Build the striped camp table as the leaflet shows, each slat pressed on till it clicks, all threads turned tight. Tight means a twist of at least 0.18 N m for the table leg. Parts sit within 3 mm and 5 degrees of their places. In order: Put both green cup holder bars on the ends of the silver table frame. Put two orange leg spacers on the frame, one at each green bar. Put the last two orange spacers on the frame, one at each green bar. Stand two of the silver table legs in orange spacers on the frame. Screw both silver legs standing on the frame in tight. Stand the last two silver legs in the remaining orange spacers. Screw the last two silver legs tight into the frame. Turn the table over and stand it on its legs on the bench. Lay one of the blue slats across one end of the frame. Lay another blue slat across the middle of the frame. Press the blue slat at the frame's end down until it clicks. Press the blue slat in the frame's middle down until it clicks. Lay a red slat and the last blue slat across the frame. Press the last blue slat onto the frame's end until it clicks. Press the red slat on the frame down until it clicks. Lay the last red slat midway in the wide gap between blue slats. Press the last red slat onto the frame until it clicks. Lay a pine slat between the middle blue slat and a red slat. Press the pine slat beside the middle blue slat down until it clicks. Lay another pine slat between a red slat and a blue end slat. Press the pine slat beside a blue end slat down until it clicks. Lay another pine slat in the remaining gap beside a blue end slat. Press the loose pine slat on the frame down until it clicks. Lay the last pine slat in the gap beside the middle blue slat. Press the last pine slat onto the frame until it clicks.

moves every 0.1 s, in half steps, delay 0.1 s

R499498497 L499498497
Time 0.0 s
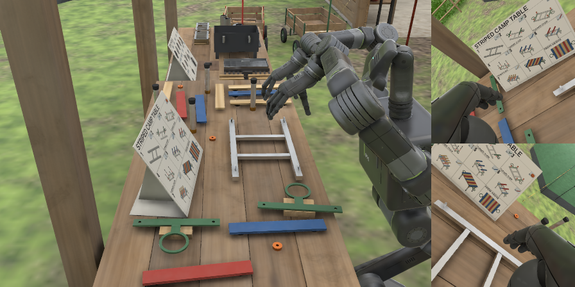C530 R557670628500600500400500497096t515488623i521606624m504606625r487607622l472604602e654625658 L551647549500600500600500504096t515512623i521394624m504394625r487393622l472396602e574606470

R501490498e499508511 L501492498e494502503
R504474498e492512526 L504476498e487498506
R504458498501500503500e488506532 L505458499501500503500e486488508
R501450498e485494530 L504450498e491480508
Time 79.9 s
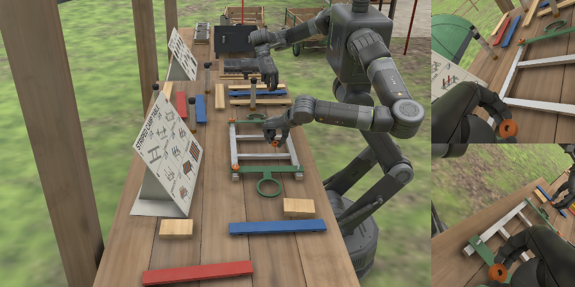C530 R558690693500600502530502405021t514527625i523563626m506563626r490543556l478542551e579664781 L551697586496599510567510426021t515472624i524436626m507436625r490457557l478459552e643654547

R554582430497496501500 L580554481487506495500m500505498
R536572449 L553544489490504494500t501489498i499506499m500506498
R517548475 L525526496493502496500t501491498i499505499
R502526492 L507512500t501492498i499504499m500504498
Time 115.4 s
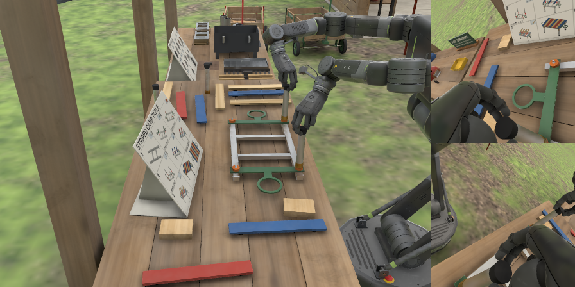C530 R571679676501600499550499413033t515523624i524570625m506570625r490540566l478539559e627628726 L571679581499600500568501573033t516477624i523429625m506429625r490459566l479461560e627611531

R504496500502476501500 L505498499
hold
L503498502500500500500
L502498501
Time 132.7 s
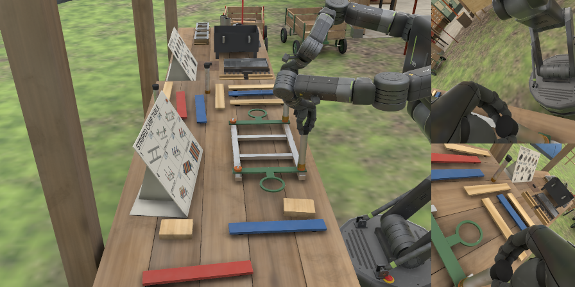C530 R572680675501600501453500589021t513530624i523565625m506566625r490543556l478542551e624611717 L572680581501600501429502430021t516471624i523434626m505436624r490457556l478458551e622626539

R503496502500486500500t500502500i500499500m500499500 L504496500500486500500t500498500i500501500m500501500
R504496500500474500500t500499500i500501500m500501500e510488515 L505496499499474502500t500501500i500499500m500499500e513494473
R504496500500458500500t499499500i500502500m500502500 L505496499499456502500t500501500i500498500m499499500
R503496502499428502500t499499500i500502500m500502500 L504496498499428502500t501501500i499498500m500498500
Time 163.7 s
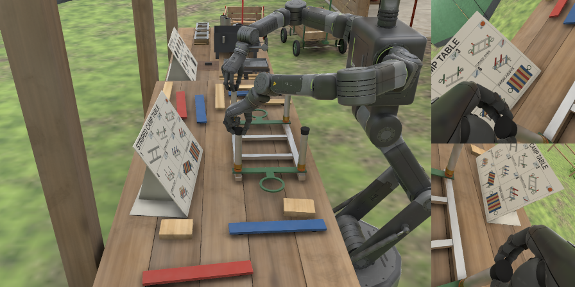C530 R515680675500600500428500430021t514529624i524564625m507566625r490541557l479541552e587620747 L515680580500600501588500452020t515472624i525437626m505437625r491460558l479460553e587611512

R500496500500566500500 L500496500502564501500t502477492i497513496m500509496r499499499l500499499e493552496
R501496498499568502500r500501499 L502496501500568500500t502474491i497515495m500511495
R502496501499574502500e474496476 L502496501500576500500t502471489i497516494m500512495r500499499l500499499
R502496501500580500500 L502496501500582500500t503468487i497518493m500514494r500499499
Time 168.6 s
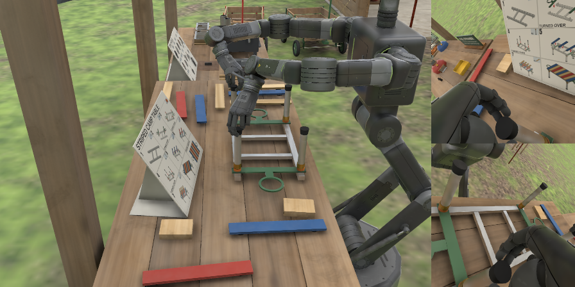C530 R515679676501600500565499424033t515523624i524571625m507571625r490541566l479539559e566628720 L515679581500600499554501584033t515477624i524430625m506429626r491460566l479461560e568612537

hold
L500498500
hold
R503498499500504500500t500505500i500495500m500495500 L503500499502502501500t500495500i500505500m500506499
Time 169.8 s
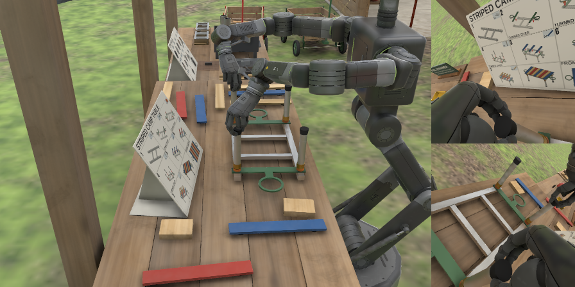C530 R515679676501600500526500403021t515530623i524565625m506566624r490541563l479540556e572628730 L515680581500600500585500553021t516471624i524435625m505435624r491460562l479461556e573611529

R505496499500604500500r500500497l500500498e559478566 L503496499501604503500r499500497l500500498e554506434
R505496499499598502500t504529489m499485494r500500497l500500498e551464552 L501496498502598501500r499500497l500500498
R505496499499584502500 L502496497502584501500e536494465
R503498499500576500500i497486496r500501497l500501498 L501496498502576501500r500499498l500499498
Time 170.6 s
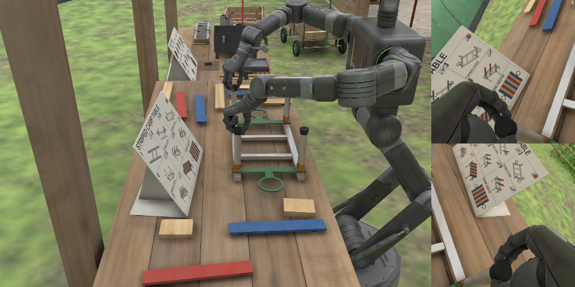C530 R516679676500600499416500445021t514529624i524565625m506566625r490541557l479541552e588617747 L515680581500600501577501436021t516470624i524434625m506435625r490459557l478459552e588611512

R501498498500572500500e477488480 L500496500501572503500e486570504
R502496497500582500500 L501496498502580501500r500498499
R500496496500588500500 L501496498500588500500
R499498497501598498500e443496439 L502498501499598502500
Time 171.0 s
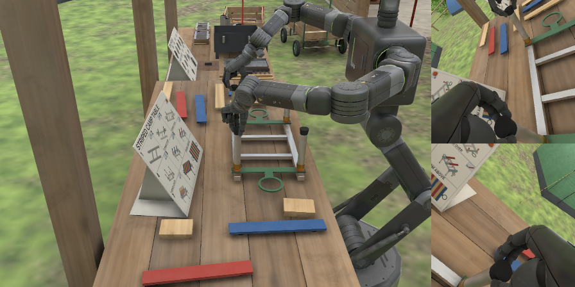C530 R516679676499600499400499498021t514529624i525565625m507566625r490542556l478542551e584615744 L514680580500600501532501405021t516471624i524434625m506435625r490458556l478458551e585623513

R501496498501606498500 L502496504501606503500
R501496498501610498500e436498415 L502496504500610500500
R501496498503602499500 L502496504500602500500
R501496498503578499500 L502496504500578500500
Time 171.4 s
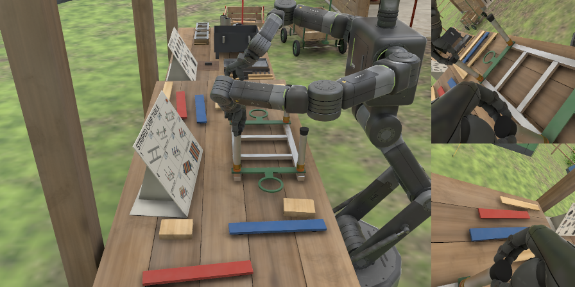C530 R515679675499600499427500568021t514529624i524564625m507566625r490542556l478542551e572615730 L514680580500600502456502410021t516471624i523435625m506435625r490457556l478458551e572628528

R503496499500550500500 L505496503497550501500
R504496500500526500500t507529489r500501499 L505494503497526501500
R505496499501508498500 Le494490515
R504496498 Lt499472489
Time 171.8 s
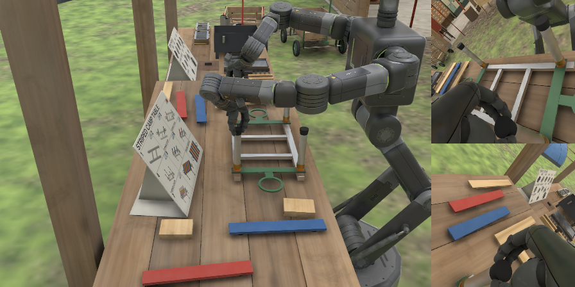C530 R515679675498600500452499588021t515529624i525565625m507566625r490543556l478542551e567616721 L514680580501600503431502428021t515471624i524435625m506435625r490457556l478458551e566628540

hold
hold
R503496499498494499500t503517495i498492498m499491497 L503496502497494501500t500484495i499508498m500508497
R503496499498486499500t500502500i500499500m500499500 L503496502497486501500t500499500i500501500m500501500
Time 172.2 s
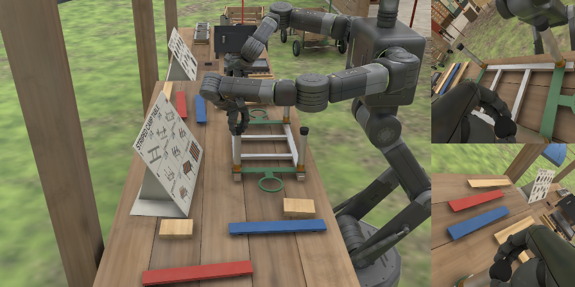C530 R515679675499600500451499587021t515529624i525565625m507566625r490543556l478542551e567616721 L514680580501600502431502428021t515471624i524435625m506435625r490457556l478458551e566627540

R503496499501472498500t500499500i500501500m500501500e507490516 L505496503497472501500t501501500i500499500m500499500
R503498499501456498500t500499500i500501500m501502500 L503496502497456501500t501501500i500498500m500499500
R503498499499428497500t500499499i500501499m500502499 L504498500497428501500t501500500i500497500m500498500
R503498502499404497500t499498500i500502500m500502500e551496573 L504500500497404501500t501501500i500497500m500497500
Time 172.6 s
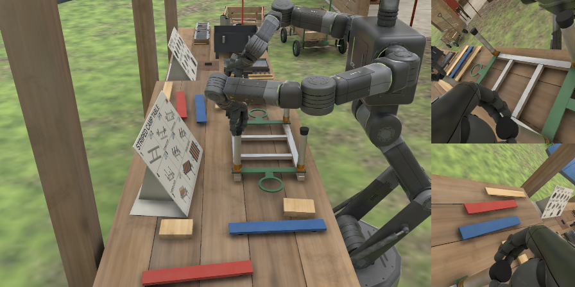C530 R515679675500600500430500571026t516527624i525567626m507569626r490543556l478542551e569615725 L514679581500600500452500412026t514475624i524433625m506434625r490457556l478458551e569627534

R503496502500392500500t499495500i500504500m500504500r500499502l500499502 L504496500499392502500t501502499m500497500e566488409
R503498502500394500500m500503500r500498506l500499503 L504494500499394502500
R502498504497406501500t500498500i499502500m500501500r500499505l501497504e550502554 L502496501499404502500e545462450
R501500503497418501500m500499500l501499505e537494535 L502500501500416500500t500501500m500499500r500501502l500501502
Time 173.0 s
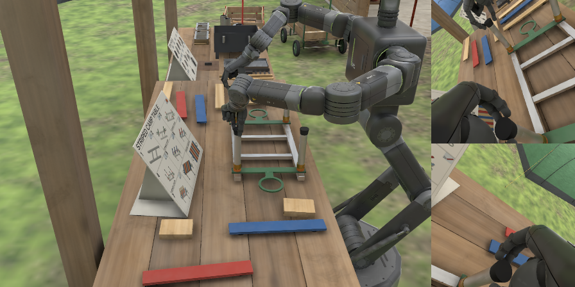C530 R516679675501600500400501502034t515523624i525571626m506572625r490541560l478541554e580615739 L515679581500600498527498404031t515477624i524431625m506431625r490457556l478458551e581624517

R501498503498426499500r500500502l500500503 L502498501502424501500i500499500r500502506l500501503
R501498503498430499500r500500502l500500503 L503498499502430501500r500501505l501503504
R502500501499432502500r500500502 L503498499502432501500t500500501r500501503l501501505e508462498
R502498501499432502500r500500502 L503498499500432500500r500502503
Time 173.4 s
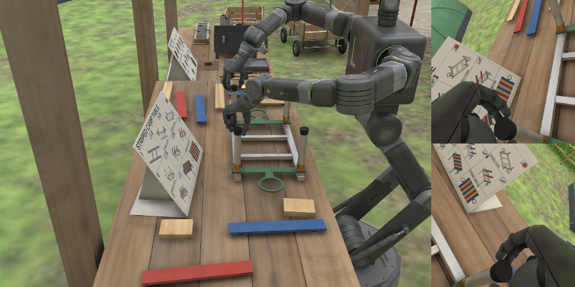C530 R515679675502600500414501449033t515523624i524571625m506571625r490541563l478539558e586614746 L515679581500600499574499432033t515477624i524430625m506430625r490459561l478461555e587616511

R502496501500430500500r500500502l501500501 L503498502500430500500r500502503l500499503
R500496500500428500500e487542495 L502496501499428502500r500501503l500500502e481482521
R501498498497424501500r500499501e478556483 L500496500499424502500
R503500499497416501500r500499501 L498496499501416503500r500499501
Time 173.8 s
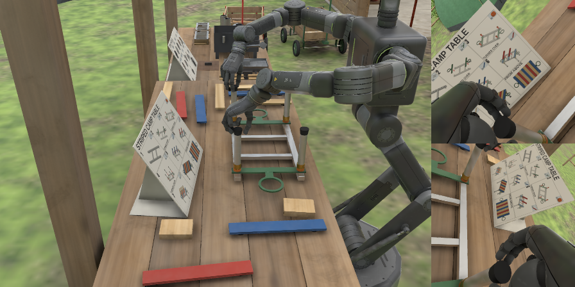C530 R515679675501600500450501413033t515523624i524571625m506571625r490541565l479539559e585620745 L515679581500600499598499478033t515477625i524430625m506430625r490461564l478460559e585610514

R503498499499402502500 L500496500501404503500r500499501
R503500499500394500500 L500500500500394500500e445502568
R501498498500392500500 L500498500500390500500e442496585
R503498499499400502500e439500414 L503498499500400500500
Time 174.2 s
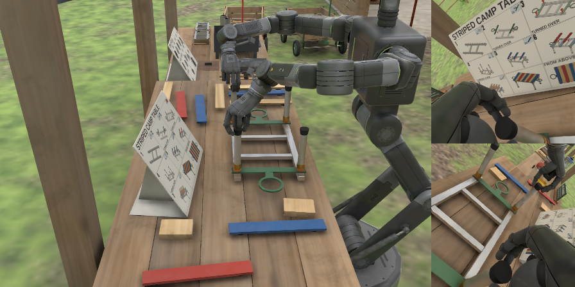C530 R515679676501600499521499402033t515523624i524571625m506571625r490540566l479539559e576628736 L514679581500600499587500549033t515477625i524430625m506430625r490460566l479461559e576609524

R503494499499422502500 L504496500500422500500
R503492499502452501500 L506496501500450500500
R505498499503478499500
R503498499502494501500
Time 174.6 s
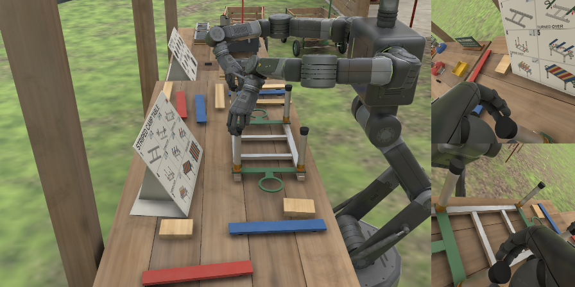C530 R515679675501600499565498424033t515523624i524571625m506571625r490540566l479539559e567628721 L515679581499600499554501584033t515477625i524430625m506430625r490460566l479461559e569610537

L503498499500500500500
hold
hold
R503498499500506500500t500505500i500494500m500494500 L500498500500506500500t500494500i500505500m500505500
R503498499500512500500t500511500i500488500m500489500 L502498501500512500500t500488500i500511500m500511500
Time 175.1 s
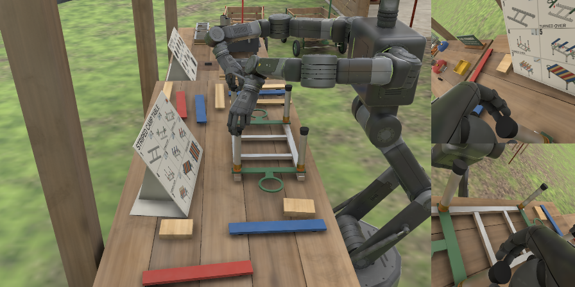C530 R515679675501600499566499424033t515523624i524571625m506571625r490540566l479539559e566628720 L515679581499600499553501585033t515477625i524430625m506430625r490460566l479461559e568610538

R503498499500514500500t500509500i500491500m500492500 L503498499500514500500t500495499i500501500m500502500
R503496499500518500500t501506499i499500499m500500499r500500499 L503498499500516500500t501488496i499504498m500505497r500500498l500500499
R503498499500532500500t502518494i498496497m499496496r500500497l500500498 L503500499500532500500t502476491i498510496m500510495r500500497l501500497
R503498499500550500500t504528489i498490496m499490494 L503498499500552500500t502471489i498514496m500514494
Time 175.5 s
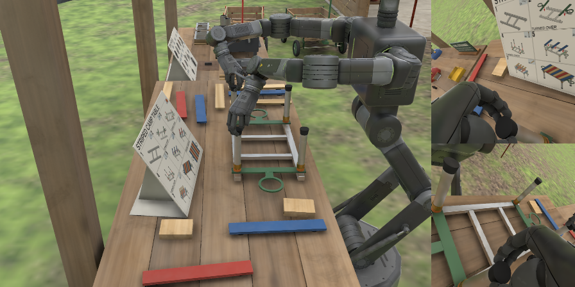C530 R515679675501600500557499418024t514526625i524564626m507565626r490540566l479539559e568628723 L515679581500600499561501579024t516472624i524433625m506433625r490460565l478461559e569610536

R504498498501576503500t504528489i498488495m499488494r500500497l501500497e545494567 L502496497500576500500t502473489r500500497l501499497e538494441
R504496498501596503500t504529489i498484495m500485494r500500497 L502496497502596501500t502472489i498515495m500515494r500500497
R504496498499604502500l501501498 L502496497502604501500l500500498
R501496498499604502500r500500497l500500498e554472559 L504496498503602499500r499500497l500500498e553506436
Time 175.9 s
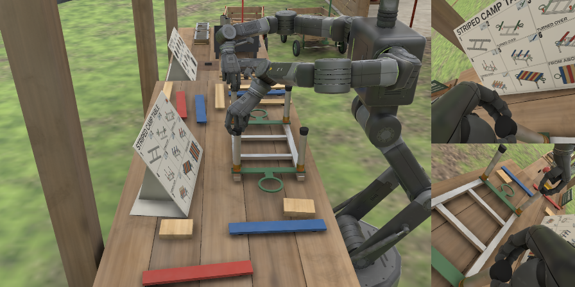C530 R515680676500600500508500400021t514529624i523565625m506565624r490540562l479539556e577627737 L515679581500600499593501536021t515470624i524434625m506434625r491460561l479460555e577609524

R501496498499592502500i498486496l500500498 L504496498502590501500e544492456
R502496501499578502500r500501497l500500498 L502496497502578501500r500499497l500499498
R502496501499572502500e517468514 L501496498501572498500
R500496500500568500500t505529489r500501498l500501498 L500496500500568500500
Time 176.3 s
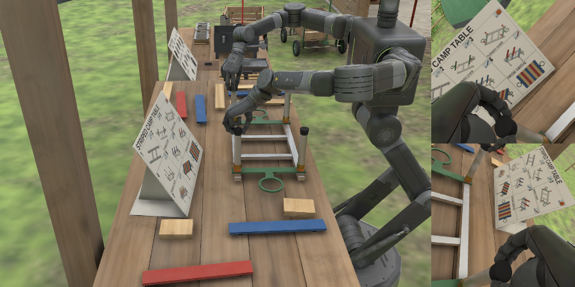C530 R515680675499600500443500418021t514529624i524564625m507565625r490540559l479540554e586622746 L515679580499600500595501469021t515470624i524434625m507434625r490460558l479460553e586609513

R502496501498566499500e500470496 L500496500502564501500r499499499l500499498
R502496501500564500500 L500496500502562501500e497546494
R502496501500570500500r499501499l500501499 L498496499500568500500
R500496500499576502500 L501496498500576500500r500498499e481558512
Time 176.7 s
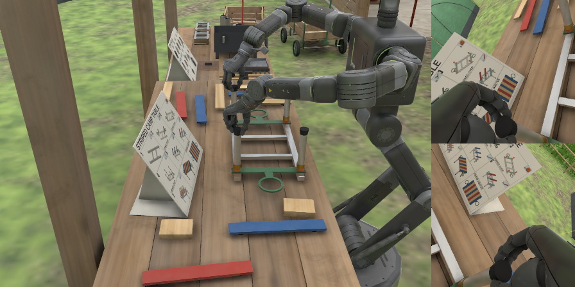C530 R515680676500600500411500455021t514528624i524564625m507565625r490541557l479540552e587615746 L514679580500600501570501428021t515470624i524434625m507434625r490458557l478458551e587614511

R500496500501582503500 L501496498502584501500
R500496500502594501500i498485495r500502499 L501496498500594500500
R500496500500604500500e441492434 L500496500499604502500
R502496501500608500500 L500496500500608500500
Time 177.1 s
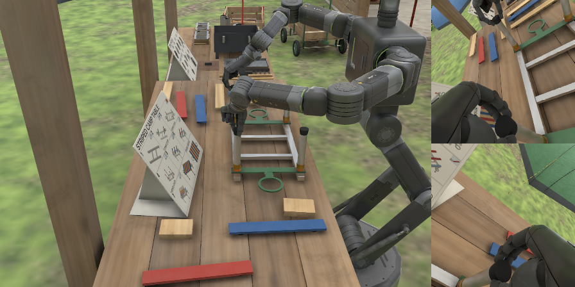C530 R515680676499600501401499514021t515528624i524564625m507565625r490542556l478541551e580616739 L514679580501600501516501401021t516470624i524434625m507434625r490457556l478458550e581625517

R502496501502608501500 L502496501500608500500e431502604
R503496502502590501500 L503496502500590500500
R503496502500568500500 L503496502500568500500
R503496502500540500500 L503496502497540501500
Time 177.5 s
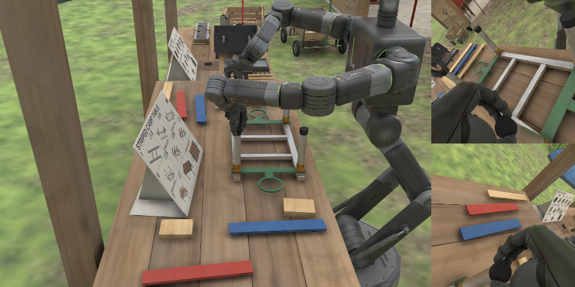C530 R515680675499600501437498578021t514528624i525564625m507565625r490543556l478541551e568616724 L514680580501600502444502417021t516470624i524434625m507434625r490457556l478458550e568627536

R503496502500516500500 L504494500497516501500
hold
Rt506530488i497486495 L504496500
hold
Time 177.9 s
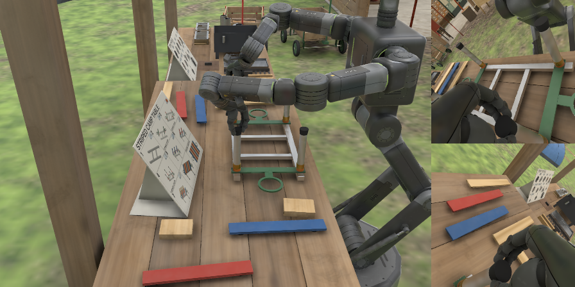C530 R515680676499600501452499588021t514528624i525564625m507565625r490543556l478541551e566617720 L514679580501600501430501428021t515470624i524434625m507434625r490457556l478458550e566627541

R502496501500498500500t503520494i498491497m499491497 L503496499500498500500t502481494i498510498m499510497
R503496502500494500500t500505499i500498499m500498499 L504496500500494500500t500495499i500502499m500502499
R503496502500484500500t499499500i500501500m500501500e506490510 L504496500500484500500t500501500i500499500m500499500
R503496502500470500500t499499500i500501500m500501500 L504496500500470500500t500501500i500499500
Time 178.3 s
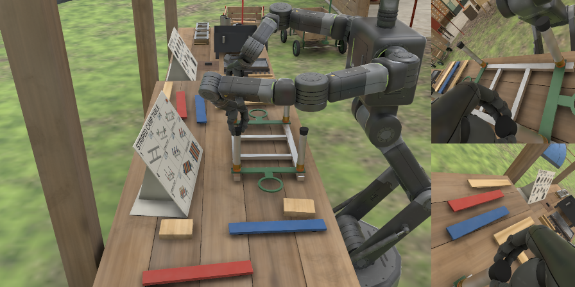C530 R515680676499600501450499587022t515528624i525565625m507565625r490543556l478541551e567617721 L514679580501600501432501427023t515471624i524434625m506433625r490457556l478458550e566627541

R502496501500450500500t499499500i500501500m500502500 L504496500499450502500t501501500i500498500m500498500
R503498499498422499500t499499500i500502500m500503500 L504498500499422502500t501501500i500497500m500498500e543494421
R503498499499400497500t499496500i500505500m500505500r500499502l500499501 L504498500499400502500t501502500i500497500m500497500
R503498502499392497500t500497500i499504500m500503500r500496504l501497503 L505498503499392502500i500499500m500499500
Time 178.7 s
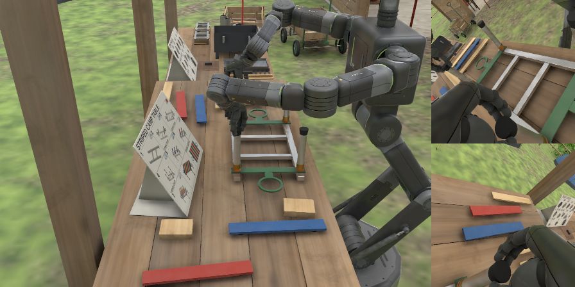C530 R515679676500600501422499562027t515525625i525567625m507568625r490543556l478541551e571615729 L514679580500600500464500407028t515473624i525431625m507431625r490457556l478458550e572626529

R503498502498396499500r500499505l501498505e560500569 L502498504500396500500t500503500r500501502l500501501e558472432
R502498501497408501500t501500500m499500500r500499503 L501498503502410501500i499500500r500502506l501502505
R500498500497418501500r500501504l500500502e537492535 L502498501500418500500r500502504l500502504e532460468
R500498500498426499500r500501503l500500502 L502498501500424500500r500503504l501501506
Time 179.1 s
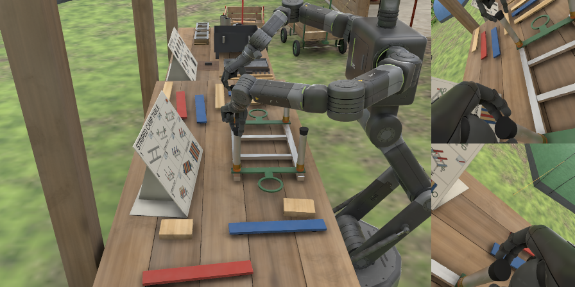C530 R515679676501600501400501491033t515522625i524571625m507571625r490541561l479539555e583615743 L514679580500600499537499407031t515476624i524430625m507429625r490458558l478459552e584621514

R502498501498430499500r500501503 L503498499502430501500r500502504
R502498501500432500500r500500502l501500502 L503498499502432501500l501500504
R502498501499434502500 L502498501500432500500l500500502e497484505
R500498500499432502500r500499501l500500502 L502496501500432500500r500500502
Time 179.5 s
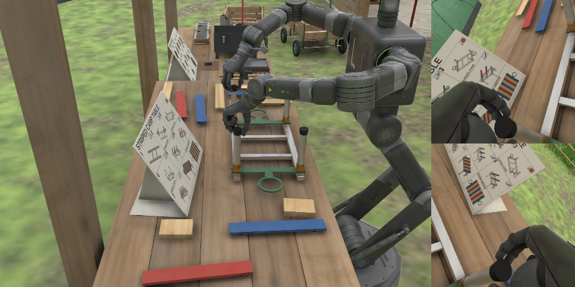C530 R515679676501600501419501442033t515523625i524571625m506571625r490542564l479539558e587615746 L514680580500600500580500440032t515477624i524430625m507429625r490461564l479461558e587613512

R500498500500428500500r500499501 L500498500500430500500r500499501
R502498497500426500500l500500501e478556483 L500498500499426502500r500499501
R503498499498416499500r500499501 L502498501499416502500r500499501
R503500502498404499500 L502496501500404500500
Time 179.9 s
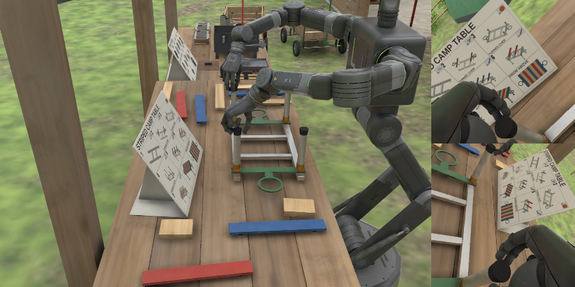C530 R515679676500600501459501409033t515523625i524571625m506571625r490541565l478539559e584623744 L514680581500600500599500487032t515477624i524430625m507429625r490460565l478461559e584612515

R503496499500394500500 L500496500500394500500e443494571
R504498498500388500500 L501498498500388500500
R501498498500402500500 L503498499500402500500
R503498499502426501500e456496429 L504500500498426499500e466506563
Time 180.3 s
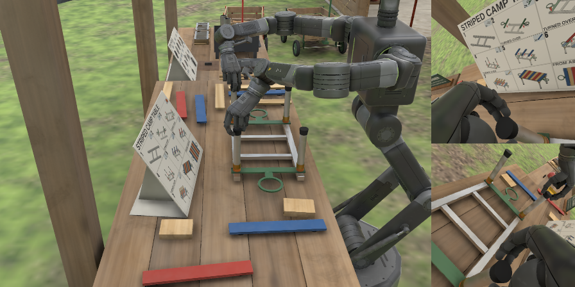C530 R515679676500600500533500406033t515523625i524571625m506571625r490540566l479539560e572628730 L514679581500600500580500559032t515477624i524430625m507429625r490460566l478461559e573612528

R503496499502454501500 L504498500498454499500
R504496500502480501500
R504498500
L503498499500500500500
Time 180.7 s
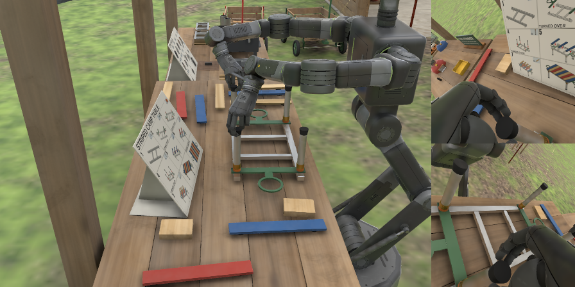C530 R515679676500600500566499424033t515523625i524571625m506571625r490540566l479539560e566628721 L514679581500600500553500585032t515477624i524430625m507429625r490460566l478461559e568613537

hold
Rt500501500i500499500
R501498498500504500500t500507500i500494500m500494500 L501498498500504500500t500494500i500505500m500506500
R503498499500510500500t500512500i500488500m500489500 L503498499500510500500t500489500i500511500m500512500
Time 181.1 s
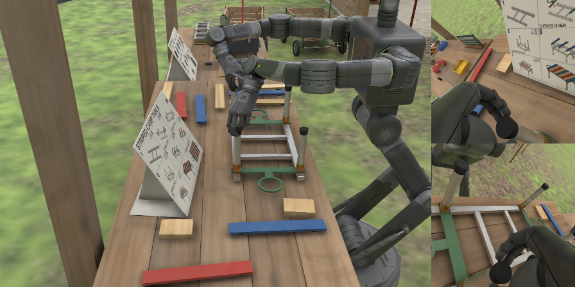C530 R515679676500600500565500424032t515523625i524570625m506571625r490540566l479539560e566628720 L514679581500600500554500584032t515476624i524430625m507430625r490460566l478461559e568613537

R504498500500514500500t500504500i500497500m500497500 L503498499500512500500t500492500i500508500m500508500
R503498499500514500500t501510497i499498499m500498498r500500499l500500499 L503498499500514500500t500492497i499502499m499502498r500500499
R503500499500524500500t503522492i498494497m500493496r500500497l501500497 L503500499500524500500t501480493i498506497m499506495r500500497l500500498
R503498499500542500500t505531487i498488495m500487494e522498538 L503500499500542500500t502470487i498512495m499512493l501500497
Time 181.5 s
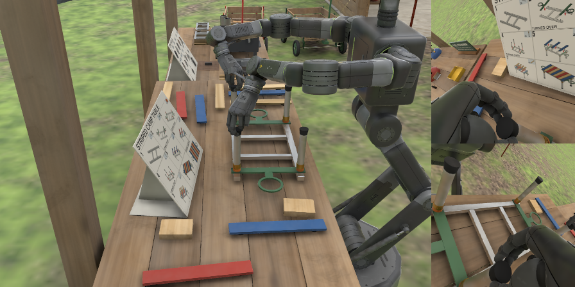C530 R515679676501600500557500418024t514527625i524565625m506567625r490540565l478539559e567628723 L514679581500600499562500579024t516473625i524433626m506434625r490460565l478461559e569613535

R504496498502566501500t504529489r500500497l501501497 L502496497502566501500t502472489r500500497
R505496496502590501500t504529489i498485495m499485494r500500497l501501497 L502496497502590501500t502471489i498515496m500514495r500500497l501499498e547496430
R505496496499602502500r500500497 L502496497502602501500r500500497l501500498
R505496496499604502500r500500497l500500498e561478567 L502496497500604500500r500500497l500500498e557500433
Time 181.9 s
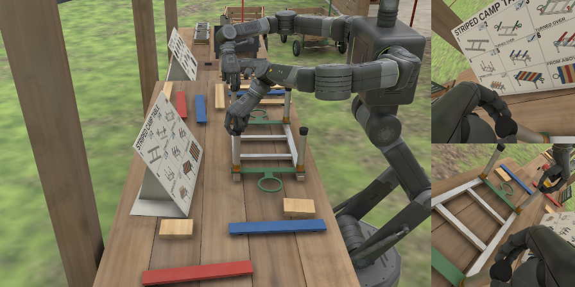C530 R515680676501600501505501400021t514529624i524565625m506566624r490540561l479540555e575628735 L514680581500600500594500534022t516471624i524434625m506435625r490460562l479460556e576612524

R502496497499596502500t505530488r500500497l500500498e545464546 L502496497502596501500t501472489i498515495r500500497l500500498
R502496497499586502500 L501498498502586501500e536492465
R502496497499576502500 L501498498503576499500r500499498l500499498
R501496498499572502500r500501498l500501499 L501496498501570498500
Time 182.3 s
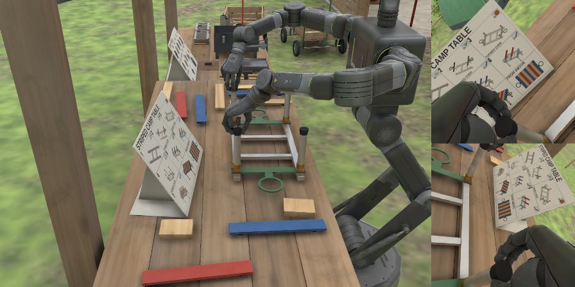C530 R515680676501600501441501419021t514529624i524564625m506566624r490540558l479540553e586622746 L514680580500600500594500467021t516471624i523434625m506435625r490460559l479460553e586612513

R501496498502568501500e501468498 L498496499500568500500e506506494
R501496498502566501500 L498496499502566501500r499499499l500499499e498532496
R501496498500568500500r499501499l500501499 L498496499502568501500
R499496497499574502500 L501496498500574500500
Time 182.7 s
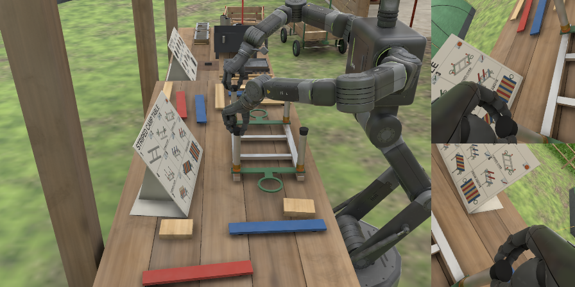C530 R515680675500600500409501458021t514529624i524565625m505566625r491541557l479541552e587616746 L514680580501600501567500426021t516471624i524434625m506435625r490459557l478459552e587615511

R499496497501578503500 L502496501499578502500r500499499l500500499
R498496499502588501500r500502499e453492453 L502496501502586501500
R498496499500598500500 L500496500502598501500
R497496501500608500500e438492423 L500496500500608500500
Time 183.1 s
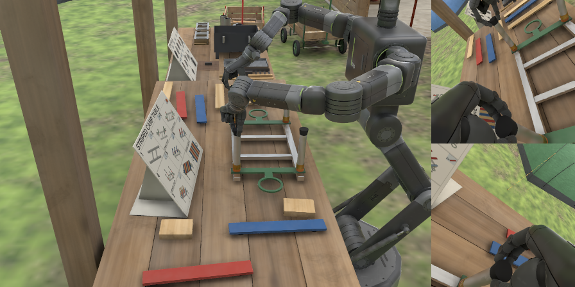C530 R515680675500600500402500518021t514529624i524565625m506566625r490542556l478542551e580615740 L514680580501600501513501401021t516471624i524434625m506435625r490458556l478458551e582623516

R499496502502610501500 L501498503500610500500
R501496503503598499500 L502496504500600500500
R503496502503576499500 L505496503499576502500
R503494502502550501500e479500460 L505496503497548501500
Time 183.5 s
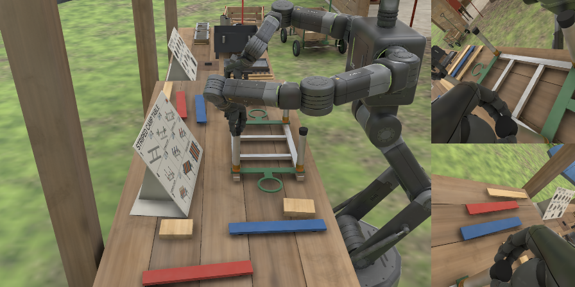C530 R514680675500600500439500579021t514529624i524565625m505566625r490543556l478542551e569616725 L513680580501600502442502418021t516471624i524434625m506435625r490458556l478458551e568627535

R504494500500522500500 L506496501497522501500
hold
R504496500 L504496500
Lt500472489
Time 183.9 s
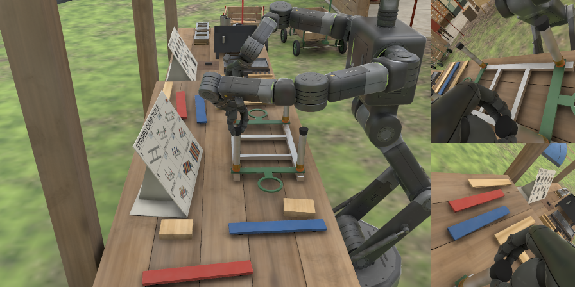C530 R515680675499600500452500588021t514529624i524565625m505566625r490543556l478542551e566616720 L513680580501600501431501428021t516471624i524434625m506435625r490458556l478458551e566627541

hold
hold
hold
R504494500500502500500 L504494500
hold
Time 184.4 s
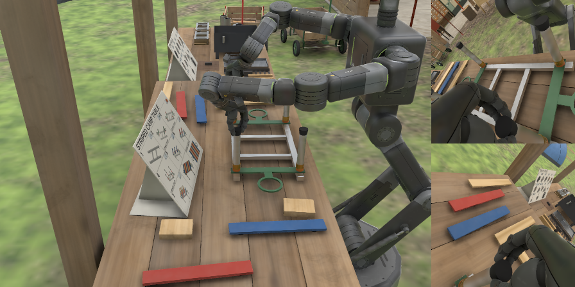C530 R515680675500600500452500587021t515529624i524565625m505566625r490543556l478542551e566616720 L513680580501600501431501428021t515471624i524434625m506435625r490458556l478458551e565627542

hold
hold
R502496501500494500500t503515496i498492498m500493498 L504496500500494500500t500485496i499508498m500507497
R502496501500486500500t500501500i500499500m500499500 L504496500500486500500t500501500i500501500m500501500
